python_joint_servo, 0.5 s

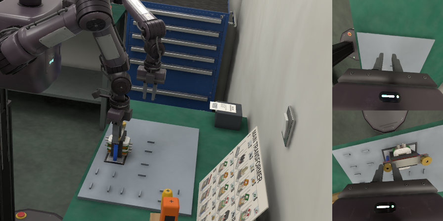R joints 127 5 -138 118 -37 16 -160, 382 -48 115, 0 0 -100, 11 99 0, 25. L joints 113 51 -121 110 -74 9 57, 450 247 147, 0 0 -100, 100 1 0, 24. Torso joints 740. Base. Camera 618 -1462 975, -5 89 -46, 99 11 12
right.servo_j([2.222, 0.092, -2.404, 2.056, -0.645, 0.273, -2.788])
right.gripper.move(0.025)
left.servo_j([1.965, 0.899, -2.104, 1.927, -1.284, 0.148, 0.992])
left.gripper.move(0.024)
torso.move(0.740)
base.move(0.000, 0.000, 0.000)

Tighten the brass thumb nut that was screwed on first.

right.servo_j([2.107, 0.193, -2.288, 2.039, -0.821, 0.221, -2.173])
right.gripper.move(0.000)
left.servo_j([1.963, 0.898, -2.104, 1.927, -1.282, 0.146, 0.992])
torso.move(0.741)
